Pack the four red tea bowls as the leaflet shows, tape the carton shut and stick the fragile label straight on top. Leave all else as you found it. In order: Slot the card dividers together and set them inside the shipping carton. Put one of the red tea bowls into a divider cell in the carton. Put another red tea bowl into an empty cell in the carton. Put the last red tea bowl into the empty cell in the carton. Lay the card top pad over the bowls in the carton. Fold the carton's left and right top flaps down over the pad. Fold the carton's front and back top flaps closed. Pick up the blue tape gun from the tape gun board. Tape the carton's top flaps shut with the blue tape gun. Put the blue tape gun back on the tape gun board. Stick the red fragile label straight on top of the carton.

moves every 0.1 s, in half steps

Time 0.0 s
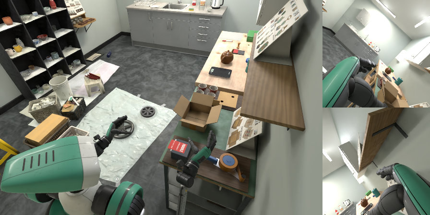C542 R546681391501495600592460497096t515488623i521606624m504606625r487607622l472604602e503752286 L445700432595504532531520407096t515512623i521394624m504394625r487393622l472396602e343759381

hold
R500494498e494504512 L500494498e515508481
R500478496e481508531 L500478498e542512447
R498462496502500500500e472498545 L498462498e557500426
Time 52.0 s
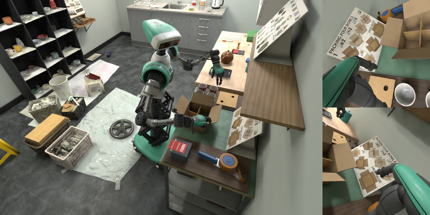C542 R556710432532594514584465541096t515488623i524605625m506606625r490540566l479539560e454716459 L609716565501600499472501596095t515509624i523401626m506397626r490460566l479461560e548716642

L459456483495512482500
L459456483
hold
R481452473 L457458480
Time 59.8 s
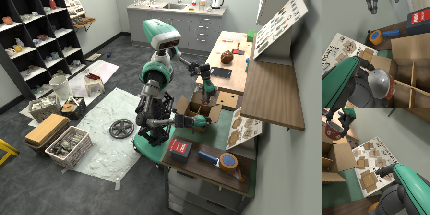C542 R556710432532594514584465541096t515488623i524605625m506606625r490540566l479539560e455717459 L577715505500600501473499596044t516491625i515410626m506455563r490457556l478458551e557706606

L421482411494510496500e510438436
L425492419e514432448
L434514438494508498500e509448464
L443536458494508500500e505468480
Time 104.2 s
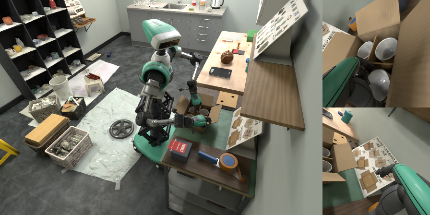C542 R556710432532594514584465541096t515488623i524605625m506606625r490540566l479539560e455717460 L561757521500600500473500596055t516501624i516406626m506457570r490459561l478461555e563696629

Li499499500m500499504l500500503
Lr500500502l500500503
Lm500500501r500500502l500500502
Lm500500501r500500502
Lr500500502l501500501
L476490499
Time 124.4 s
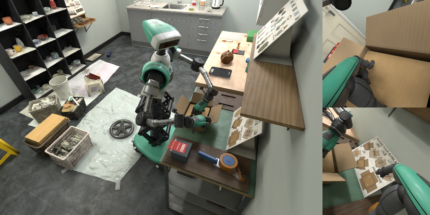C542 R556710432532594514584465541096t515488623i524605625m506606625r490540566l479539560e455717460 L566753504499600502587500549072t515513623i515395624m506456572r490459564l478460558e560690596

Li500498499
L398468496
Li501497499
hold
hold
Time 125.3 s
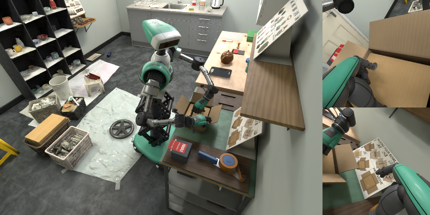C542 R558710435532593515582465544096t515489623i523605625m506606625r490540566l479539560e455717459 L566747505499600502587500549072t516513623i515395624m506456573r490460565l479461558e561687597

R524452551495478474500m500499500 L406404509l500500501
R524452553495476474500t500501501m500498500e580464459 L407398515498526498500m500500501r500500501
R520462553495476476500i500502499m500499500e583468461 L413402525498522498500
R518468557495476476500t500502500m500498500e587470465 L419412533498518498500
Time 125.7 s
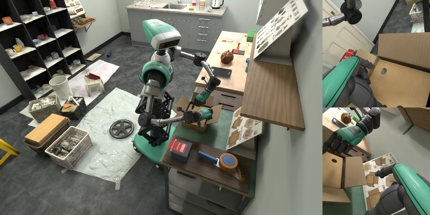C542 R567713452533592522567461563096t515489624i523600626m506604625r490540566l479539560e460718459 L567730506500600501587500550072t516513623i515394624m506456574r490460566l479461559e564679600

R516480561495476480500t500502500i500503499m500499500e589474469 L432430548496512498500
R514490567495474482500t500501500i500503499m500498500e595478475 L442446562494504498500
R511500574497472486500m500499500e603486486 L449460574492498500500
R511506584499470486500t500501500i501504498m500498500 L455468580490496500500
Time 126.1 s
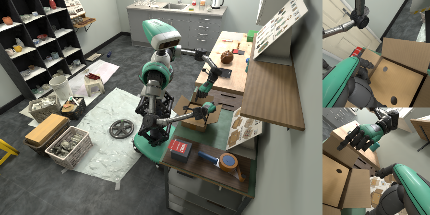C542 R576715470532590529548458577094t515491624i523599626m506602625r490540566l479539560e468718458 L574719517499600497578503562072t516513623i515394624m506456574r490460566l479461559e567676616

R509510594497466486500 L457472581490494498500
R506514606497462486500t500502501i500502499m500498500 L453474572490496498500e496516548
R508508616497458486500i500500499 L436480544494508496500e498512510
R510494618495456480500t500502500i500503499 Le503512466
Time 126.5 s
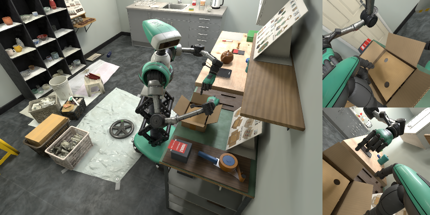C542 R586717487530589535526457586091t515493624i523597627m506600625r490540566l479539560e481718458 L582716532498600490565509576072t516513623i515394624m506456574r490460566l479461559e566676635

R512480620493456476500t500503500i500506498m500499500e651488543 L412494495
R514466619493456472500t500506501i500505499m500496500r500500498l500500498e652480550
R512460622493454470500t500501500i501502499m500499500r499500500l501500500
R506454622491456468500t500499500r500500501
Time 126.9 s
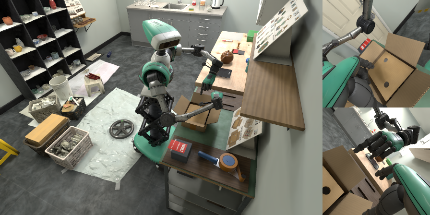C542 R596719504526587541502457590086t515498625i523600626m506598625r490540565l479539559e497717463 L582716531498600491565508575072t516513623i515394624m506456574r490460566l479461559e566676635

R489452596493468470500i500499499m500501500r500500501l500500501
hold
R462450545
L412490495
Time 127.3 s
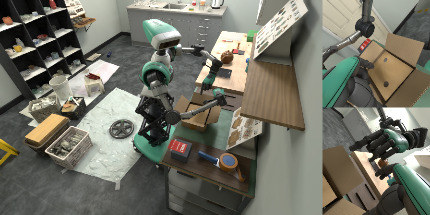C542 R599719511525587542494458590088t515495625i523598625m506598625r490540566l479539560e503717466 L582716532498600491565508575072t516513623i515394624m506456574r490460566l479461559e566676635

hold
R464448547495484476500
L416494499
L414494499
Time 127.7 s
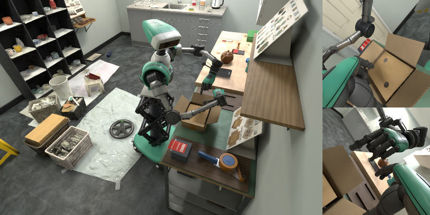C542 R599719511525587542494458590088t515495625i523599625m506598625r490540566l479539560e503717466 L582716532498600491565508575072t516513623i515394624m506456574r490460566l479461559e566676635

hold
R460446545
hold
hold
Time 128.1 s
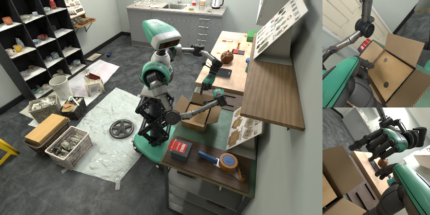C542 R599719511525587542494458590088t515495625i523599625m506598625r490540566l479539560e503717466 L582716532498600491565508575072t516513623i515394624m506456574r490460566l479461559e566676635

L416492499498522496500
L418490499496520496500
L420486501492520498500e504530458
L426480503486516499500e501544464
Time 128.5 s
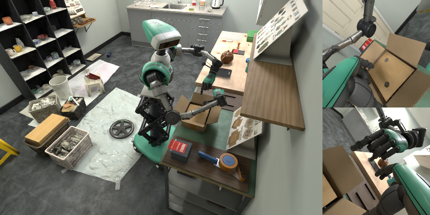C542 R599719511525587542494458590088t515495625i523599625m506598625r490540566l479539560e503717466 L582715532497599489563511577072t516513623i515394624m506456574r490460566l479461559e566678636

L434476508482510501500e497554472
L441472516480506501500e493560478
L451468526476502501500e489566484
L463466537474496501500e484568489
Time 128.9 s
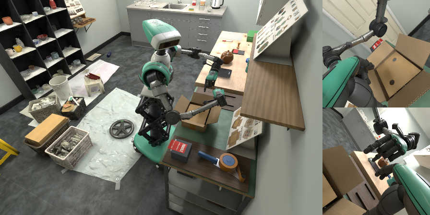C542 R599719511525587542494458590088t515495625i523599625m506598625r490540566l479539560e503717466 L588713536492597475551525582072t516513623i515394624m506456574r490460566l479461559e562689644

L474468549474490501500e480568493
L484470563476484497500e476564495
L489474578478480495500e472560497
L493478590482476493500e472554495
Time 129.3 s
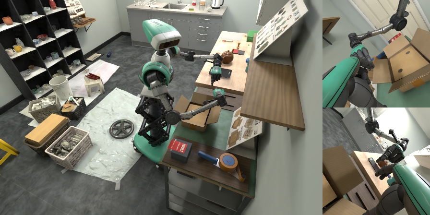C542 R599719511525587542494458590088t515495625i523599625m506598625r490540566l479539560e503717466 L602713554494592460525540588072t516513623i515394624m506456574r490460566l479461559e550703657

L494484600486474492500e474548493
L494486608490472490500e478540491
R462448547 L492488612494472490500e484532487
L482506611500472494500e487532482
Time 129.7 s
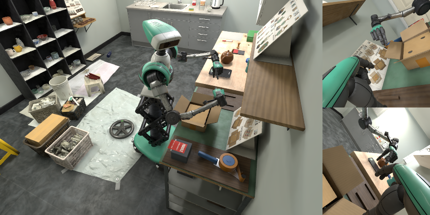C542 R599719511525587542494458590088t515495625i523599625m506598625r490540566l479539560e503717466 L614718583504590457493543590072t516513623i515394624m506456574r490460566l479461559e534710669

L470518603504476496500e493532476
L461526591506480498500e503530470
L457526579506482500500e513528468
L456522562504486500500e523522467
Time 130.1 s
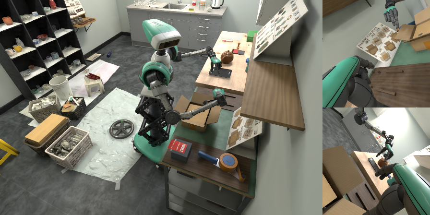C542 R599719511525587542494458590088t515495625i523599625m506598625r490540566l479539560e503717466 L619721608513592462472540587072t516513623i515394624m506456574r490460566l479461559e522713675

L454520544504492500500e533518465
L455518522502498500500
L454516506
hold
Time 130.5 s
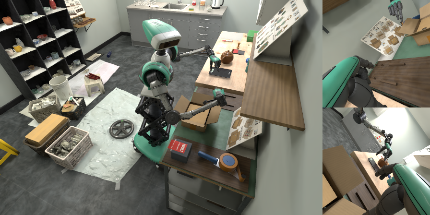C542 R599719511525587542494458590088t515495625i523599625m506598625r490540566l479539560e503717466 L619721615514592464467538586072t516513623i515394624m506456574r490460566l479461559e519714676

hold
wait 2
L452516494
L452518494500502498500
hold
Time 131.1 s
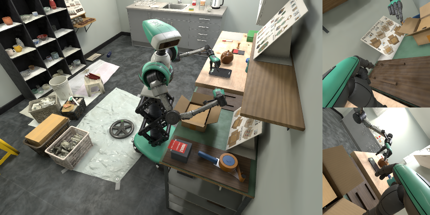C542 R599719511525587542494458590088t515495625i523599625m506598625r490540566l479539560e503717466 L619722615515593465466538586072t516513623i515394624m506456574r490460566l479461559e518714676

hold
L452514496
hold
B499500498
B491497488
B479494472
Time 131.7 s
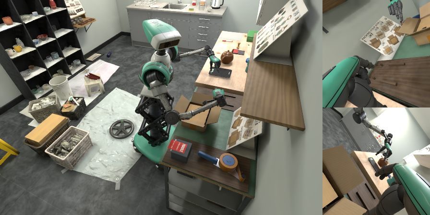C542 R598720509525587542496458591088t515495625i523599625m506598625r490540566l479539560e500717465 L619722613514592465467538587072t516513623i515394624m506456574r490460566l479461559e518714675

L442508494 B468491457
B459489444
R444432556493482470500 L430504501 B452488436
R446428568489478468500 L428506509 B450488433
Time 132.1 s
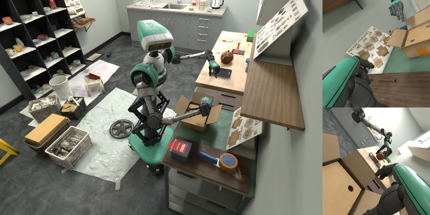C542 R570721488530587538513457589088t515495625i523599625m506598625r490540566l479539560e465717462 L609722588507593463481537591072t516513623i515394624m506456574r490460566l479461559e517714667

R449422582487476466500 L425506521498504494500 B452489436
R455424590485476465500 L427508527 B457490443
R461430593483476467500 L431510530e536522445 B467492455
R465436593481474469500 L435510530498504496500 B479494471
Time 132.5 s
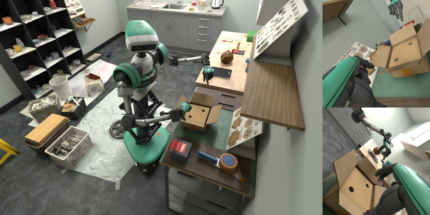C542 R535719474539587532526457586088t515495625i523599625m506598625r490540566l479539560e428717466 L589721567502593462497538593072t516513623i515394624m506456574r490460566l479461559e513715660

R471440593 L441512530
R473442595 L445510532498502494500
R471440595481474473500 L443508534
R465438593
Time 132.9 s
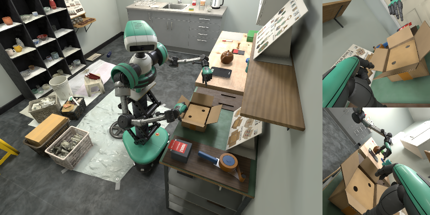C542 R532719474539587530527458586088t515495625i523599625m506598625r490540566l479539560e423717467 L588722564501593462499538593072t516513623i515394624m506456574r490460566l479461559e512715658

R457434593 L431500534
hold
R463438589 L437504534
hold
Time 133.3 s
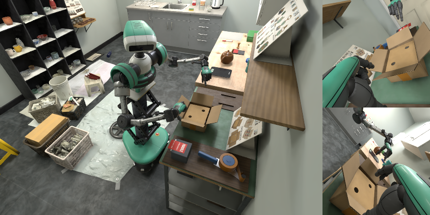C542 R531719475539587530527458587088t515495625i523599625m506598625r490540566l479539560e423717467 L586721564501593462499538593072t516513623i515394624m506456574r490460566l479461559e511715659

hold
hold
R463436587 L439494522496504490500e541532413
Li501500500m500500505r500500501
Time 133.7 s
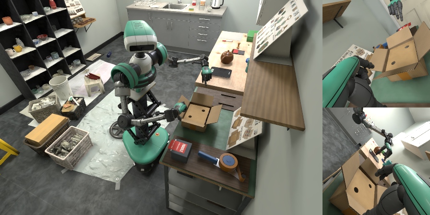C542 R531719475539587530527458587088t515495625i523599625m506598625r490540566l479539560e423717467 L587721565502592462499538592072t516513623i515394624m506456574r490460566l479461559e511718656

L437496520498504492500i503500500m499495523r499501515l501503507
Li505500500m498470544r498490540l501499528
Li505499500m498447541r496455552l497473546
Lm499451523r498441537l492443537
